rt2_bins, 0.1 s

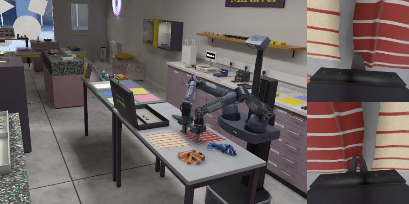R 560 -89 863, 1 0 -100, 100 0 1, 9. L 563 90 864, 0 0 -100, -100 0 0, 0. Base. Camera 1736 1720 1774, -42 -86 -30, -90 43 4

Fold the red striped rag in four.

0 128 128 128 128 129 128 242 127 128 132 128 127 128 167 128 128 128
